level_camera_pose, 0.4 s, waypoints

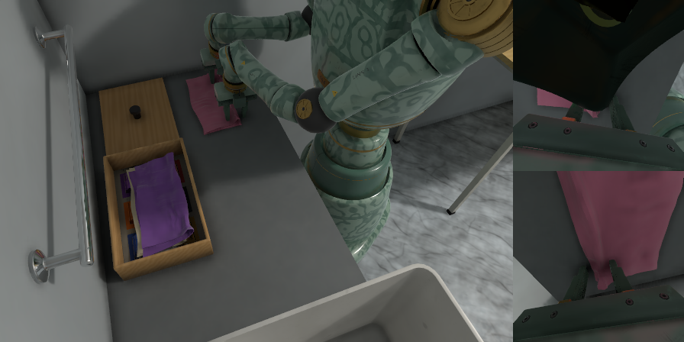R -124 767 938, -11 97 19, -95 -5 -32, 39. L -67 768 773, -6 100 7, 95 4 32, 39. Base. Camera 782, 0 81 59, 100 1 0
R469692485489597519405495468039 L483692443494600507595504532039 B500500500

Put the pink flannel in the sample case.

R468693484488597519405495468033 L483693443493600507595505531033
